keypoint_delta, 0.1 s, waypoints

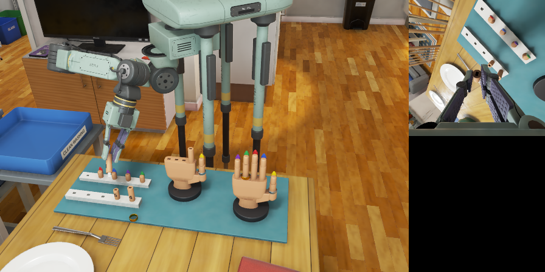R -294 639 878, -34 88 -34, 78 46 42, 16. Base. Camera 1622, -2 55 83, 100 3 0

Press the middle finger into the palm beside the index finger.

R499471509617529508601490476 B500500500
